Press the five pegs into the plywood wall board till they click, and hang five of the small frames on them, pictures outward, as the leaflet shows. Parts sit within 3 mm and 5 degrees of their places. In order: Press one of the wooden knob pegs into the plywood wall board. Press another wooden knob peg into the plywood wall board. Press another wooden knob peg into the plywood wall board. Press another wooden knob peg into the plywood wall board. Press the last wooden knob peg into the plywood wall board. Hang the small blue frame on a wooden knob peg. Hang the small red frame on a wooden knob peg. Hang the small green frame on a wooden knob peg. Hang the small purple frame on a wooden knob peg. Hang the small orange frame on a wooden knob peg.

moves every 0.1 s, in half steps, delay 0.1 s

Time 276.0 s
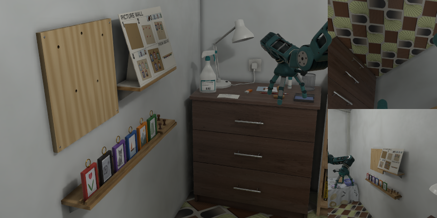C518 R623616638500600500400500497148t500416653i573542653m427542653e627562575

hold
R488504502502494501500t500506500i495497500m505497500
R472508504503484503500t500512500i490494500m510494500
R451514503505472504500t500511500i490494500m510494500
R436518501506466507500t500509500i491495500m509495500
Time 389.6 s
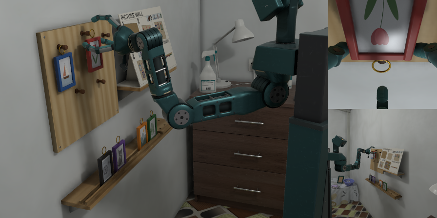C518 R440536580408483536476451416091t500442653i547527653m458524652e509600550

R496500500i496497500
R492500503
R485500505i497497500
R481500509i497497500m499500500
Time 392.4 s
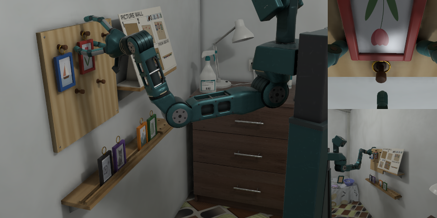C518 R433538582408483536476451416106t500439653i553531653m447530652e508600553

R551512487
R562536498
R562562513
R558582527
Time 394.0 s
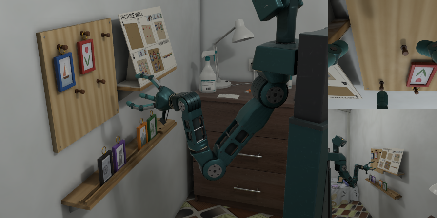C518 R473599605409483538475450417106t500439653i553531653m447531652e546664572

R534574579502500501500
R532570583
R533568586
R533566586498498499500
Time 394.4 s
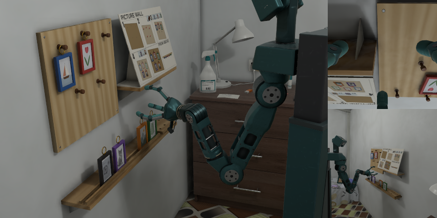C518 R481616624409482538475451416106t500439653i553531653m447531652e565672580

R532564588
R532562589
R532560589
R532560589
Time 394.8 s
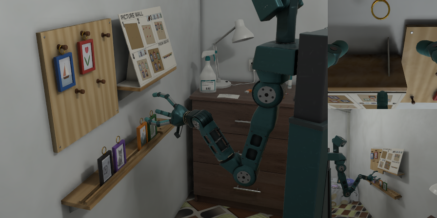C518 R486627640409482536476451416106t500439653i553531653m447531652e578675582

R529558590500500500500
R525558591
R509546577
R485526552
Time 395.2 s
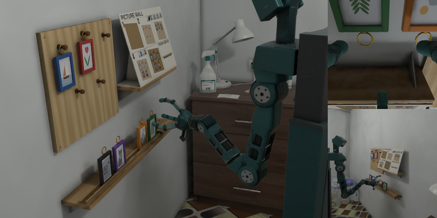C518 R492639658408482536477451416106t500439653i553531653m447531652e581675584

R472510525
R481502509
hold
hold
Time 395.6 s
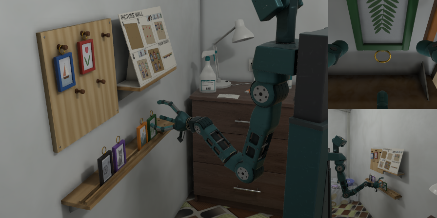C518 R488641663408482536476451416106t500439653i553531653m447531652e578674587

R490498504
R477498508
R469498511
R472500510
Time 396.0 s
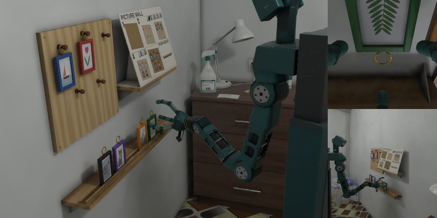C518 R485641664409482536476451416106t500439653i553531653m447531652e575673589

R482500506
R495500502
hold
R500498500
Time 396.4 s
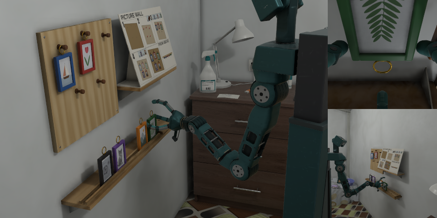C518 R482641665408483536476451416106t500439653i553531653m447531652e574673590

hold
hold
Rt500505500i496498500m505497500
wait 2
Rt500502500i496498500m503498500
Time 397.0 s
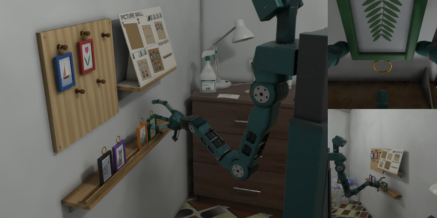C518 R482641665408483536476451416098t500442653i550529653m451528652e573673590

Rt500502500
Rt500501500m504498500
Rt500504500i493496500m508495500
Rt500508500i489493499m511493499
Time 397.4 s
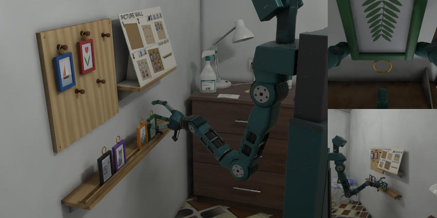C518 R482641665408483536476451416095t500443653i549528653m454526652e573673590

R500490500
R502472501500498500500t500511500i488493499m508495499
R514460493t500508499i491495499m502499500
R535458480t500506500i494496500m498501501
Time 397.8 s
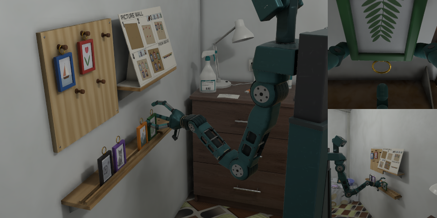C518 R482637665408483536477451416084t500444653i547527653m465520651e573672591

R542460453t500505500i495496500m495503501
R533460421t500504500i496497500
R514462400t500503500i496497500m496502500
R493460393i497497500m497502500
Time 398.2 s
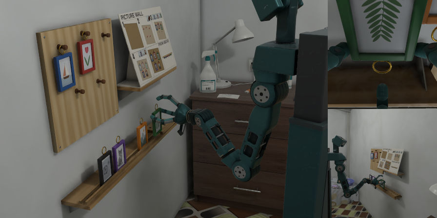C518 R490628651408483536476451416088t500444653i548528653m461523652e576674585

R477458395i497497500
R467456399t500503500i497497500m498501500
R460452400t500502500i497497500
R457450401502500501500i497498500
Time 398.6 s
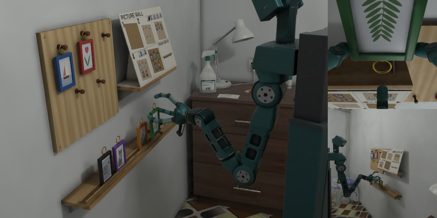C518 R485621633408483536476451416090t500443653i548528653m459524652e570673582

R458446404m499501500
R458440409
R459430417
R461422427i498498500
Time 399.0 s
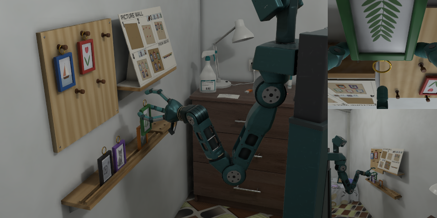C518 R477609614409482537476451416091t500443653i548528653m458524652e554668575

R463410439i498498500
R465402455i497498500
R469394472t500503500i497497500
R471390486i496497500
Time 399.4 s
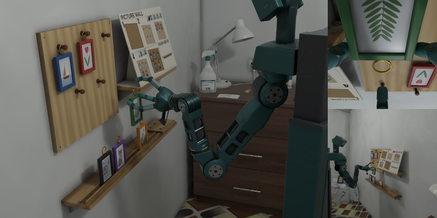C518 R469591602409483536476451416091t500443653i548528653m458524652e533654568

R471388496i496497500m501500500
R472388505i497497500
R473390512500498500500i497497500
R474390520i497497500
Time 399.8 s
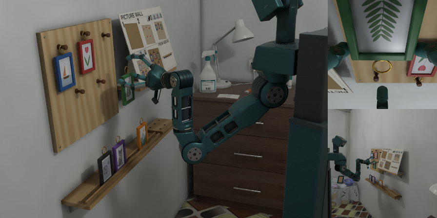C518 R463568602408483536476451416091t500443653i548528653m458524652e516633567

R473392528i497497500
R473394534i497498500m499500500
R470414535i497498500
R465448531t500502500
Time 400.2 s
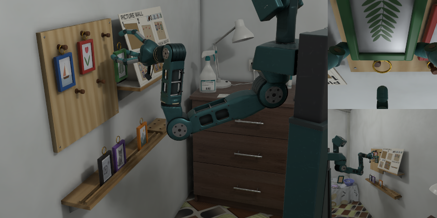C518 R458547608408483536476451416091t500443653i548528653m458524652e507612573

R468480519
R482496507
R496498500t500503500i497497500
Ri497497500
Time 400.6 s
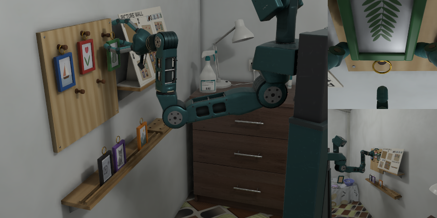C518 R452542611408483536477451416091t500443653i548528653m458524652e507609576

Ri497497500m501500500
Ri497497500
Ri497497500
R497500501i497497500
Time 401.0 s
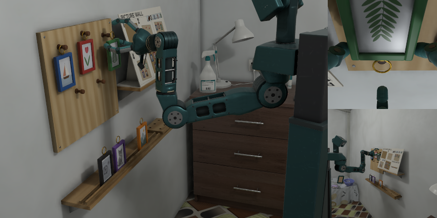C518 R453542611408483536477451416091t500443653i548528653m458524652e507609576

R494498504i497497500
R488498508i497498500m499500500
R483500508i497498500
R479502509
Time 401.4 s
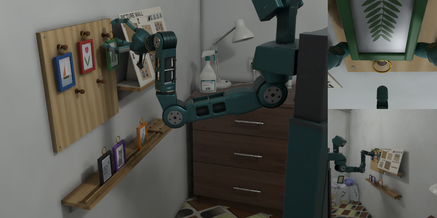C518 R450542612408483536477451416091t500443653i548528653m458524652e507609577

R477502508t500502500
R479504509
R484506506t500503500i497497500
R491510505i497497500m501500500
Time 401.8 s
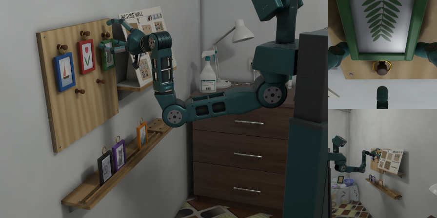C518 R446543614408483536477451416091t500443653i548528653m458524652e507609578

R497508503i497497500
R499506502i497497500
R500502500i497497500
Ri497497500
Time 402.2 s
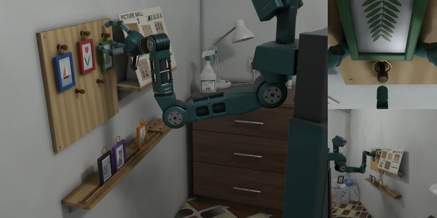C518 R446544614408482536477451416091t500443653i548528653m458524652e507610578

Ri497497500
Ri497498500m499500500
Rt500502500i497498500
Rt500501500i499499500
Rt500501500i499500500m501500500
Rt500499500i501501500m499500500
Rt500498500i502501500m498501500
Rt500497500i502501500m497502500
Rt500497500i503502500m497502500
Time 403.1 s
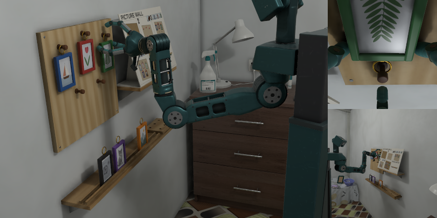C518 R445545614408483536477451416095t500441653i550529653m456525652e507611578

Rt500495500i504502500m491505500
Rt500498500m491505500
Ri501501500
hold
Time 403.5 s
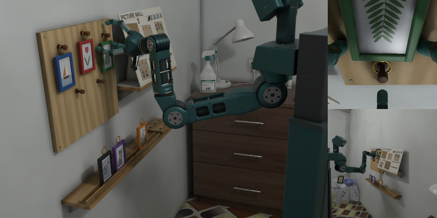C518 R445544614408483536477451416106t500438653i553531653m447530652e507611578

R510500496
R531500487
R544510469
R541530448501502498500
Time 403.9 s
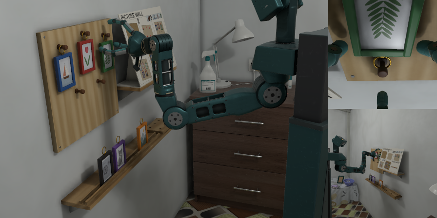C518 R451545611408483536477451416107t500438653i553531653m447531652e507612576

R528558440
R515584443
R508600456
R510606467499500502500
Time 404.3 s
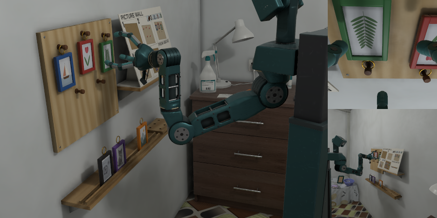C518 R455563599408483536476452416107t500438653i553531653m447531652e513627566

R511610474
R510612476
R510612481
R512610481
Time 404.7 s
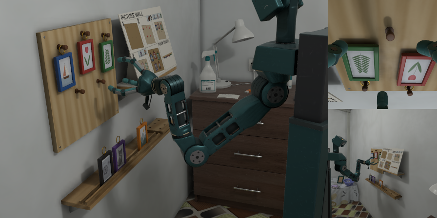C518 R457583595408482536476451416107t500438653i553531653m447531652e527647563

R511612483
R511612483
R513612484
R515612485
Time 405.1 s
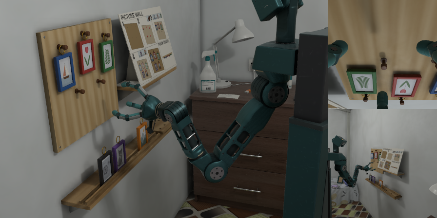C518 R460606592408482536476451416107t500438653i553531653m447531652e544662564

R515612485
R515612485
R515610485
R513610486
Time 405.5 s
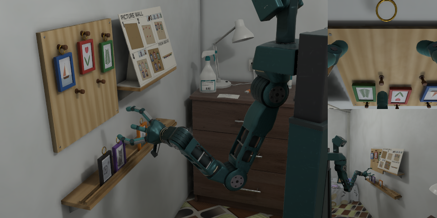C518 R463629588408482536476451416107t500438653i553531653m447531652e562671567

R498588495
R475552507
R469518513
hold
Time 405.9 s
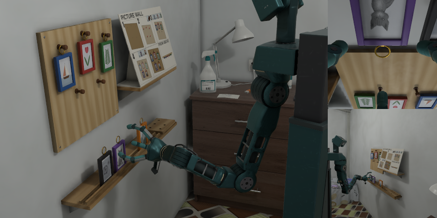C518 R460641589408482536477451416107t500438653i553531653m447531652e565672568

R495500502498500499500
hold
hold
hold
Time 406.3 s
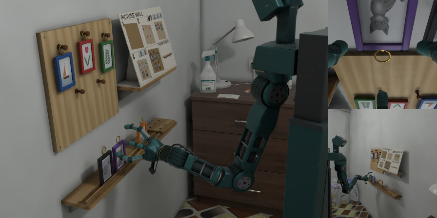C518 R459641589408483536476451416107t500438653i553531653m447531652e565672568

R488498503
R476498510
R469498511
R471500512
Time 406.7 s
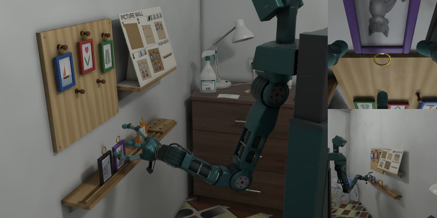C518 R455641590408483536476451416107t500438653i553531653m447531652e562671568

R482500507
hold
hold
hold
Rt500508500i496498500m505497500
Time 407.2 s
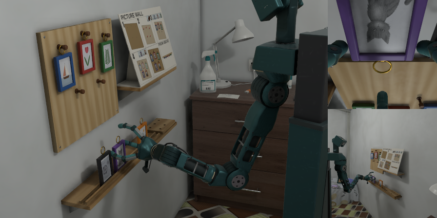C518 R453641591408483536476451416107t500438653i553531653m447531652e560670568

hold
Rt500506500i496498500
Rt500497500i496498500m503498500
Rt500499500m504498500
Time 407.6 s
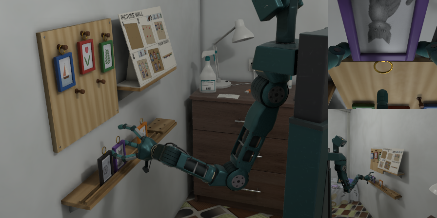C518 R453641591408483536476451416097t500444653i550529653m452528652e560670568

Rt500504500i492495500m508495500
Rt500508499i489494499m511494499
hold
R500490500t500511499i487493499m508495499
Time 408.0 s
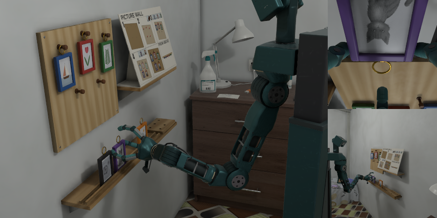C518 R453641591408483536476451416088t500444652i547527653m460523652e560670568

R503472499t500509500i491495499m502499500
R516456494t500507500i493496500m498501501
R537450483t500505500i494497500m495503501
R544440469t500504500i495497500m495503501
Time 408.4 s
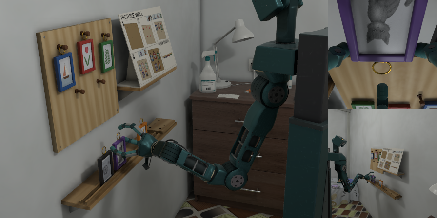C518 R456634590408483536476451416087t500444652i548528653m462522652e559670567

R534420456t500503500i496497500m496502500
R510404446m497502500
R490398441t500503500i496498500
R474400439502500501500i497498500m498501500
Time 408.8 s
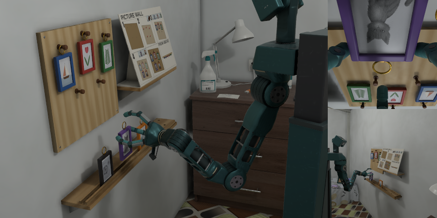C518 R460616580408483536476451416090t500444652i548528653m458524652e551665560

R461404442t500503500
R451408447
R440412451t500502500
R434416455
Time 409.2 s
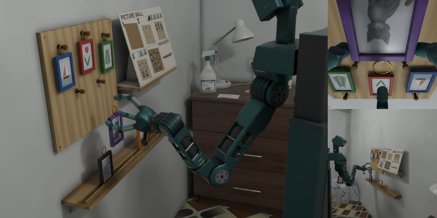C518 R452599570408483536476451416091t500444652i548528653m457525652e535651549

R431418458
R434432470t500503500
R441460490i496498500
R457486504
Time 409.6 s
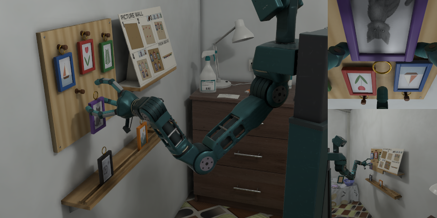C518 R438584562409483537476451416092t500443652i548528653m457525652e524636544

R480498507
hold
R502498501
hold
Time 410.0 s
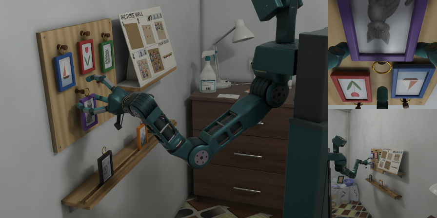C518 R434584563408483536476451416092t500443652i548528653m457525652e523634545

R497500501
R495500502
R490498504
R484498506
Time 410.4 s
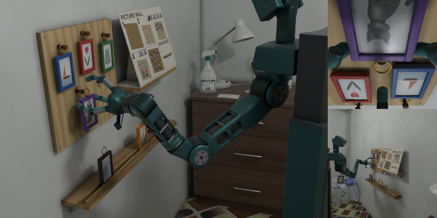C518 R433584564408483536476451416092t500443652i548528653m457525652e522634546

R481500509
R478500510
R478502510
R482506507
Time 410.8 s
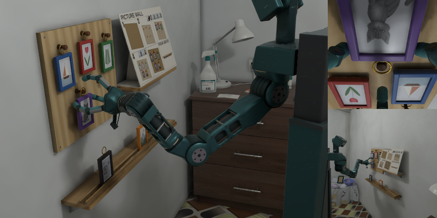C518 R429583565408482536476451416092t500443652i548528653m457525652e520632547

R487508505
R492508503
R495508502
hold
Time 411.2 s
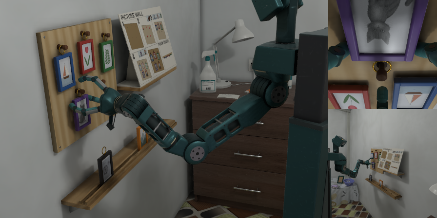C518 R426585566408483536476451416092t500443652i548528653m457525652e520632548

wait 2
Rt500502500i498499500
Rt500499500i500500501
Ri501501500m499501500
Rt500498500i502501500m498501500
Rt500498500i502501500m497502500
Rt500497500i503502500m497502500
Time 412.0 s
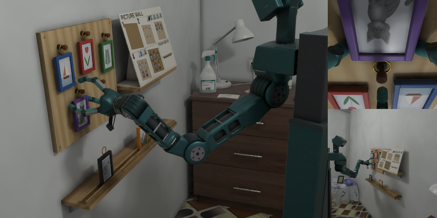C518 R426586566408483536476451416095t500441652i550529653m455526652e520632548

Rt500495500i506503500m491505500
R500500500t500498500i506504499
Ri506503499
Ri503502500
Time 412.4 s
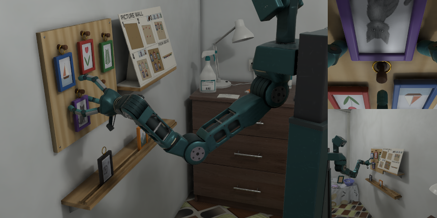C518 R426586566408483536476451416108t500438652i555532652m448530652e520632548

R512500497i499499500
R533500488i497498500
R555510493
R569526512
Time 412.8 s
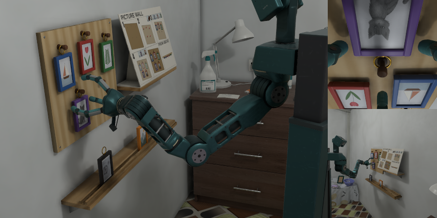C518 R432586565408483536476451416107t500439652i554531652m447531652e523635547

R572542541500500500500
R566554565
R561560578
R557562581
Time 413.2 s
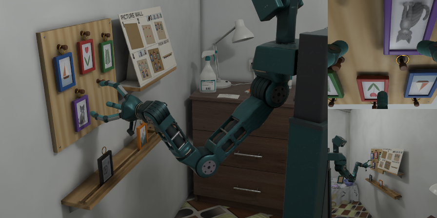C518 R446596576408483536477451416106t500439652i553531652m447531652e532650554

R555562580
R555562582
R554562584
R554562584
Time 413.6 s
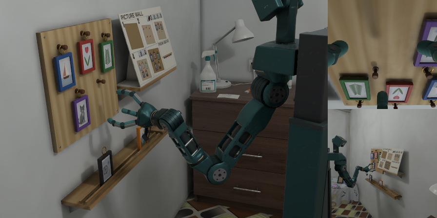C518 R457609593408483535477451416106t500439652i553531652m447531652e545663565

R552562583
R552562583
R554562584
R554562584
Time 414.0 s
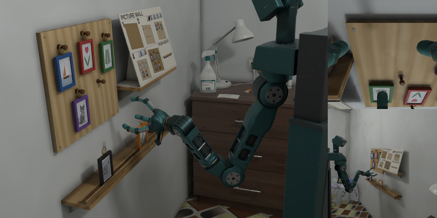C518 R468622610408483535477451416106t500439652i553531652m447531652e562671574

R554562584
R551560585
R551560585
R547560585
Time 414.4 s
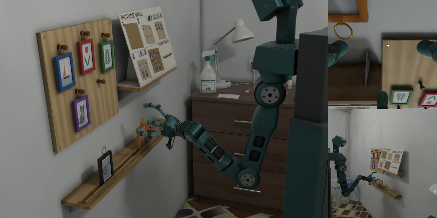C518 R478634627408482535477451416106t500439652i553531652m447531652e578675578

R528550573
R492530551
R473510528498502499500
R480502511
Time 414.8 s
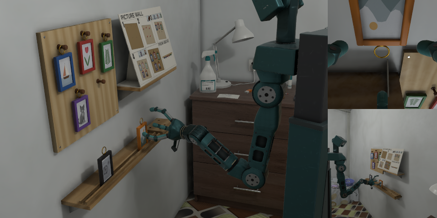C518 R479641638408483536477451416106t500439652i553531652m447531652e580675579

R495500502
R500500500500500500500
hold
hold
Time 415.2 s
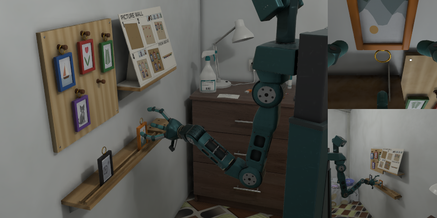C518 R478641639408483536477451416106t500439652i553531652m447531652e579675579

R488500503
R477498508
R469498511
R471500512
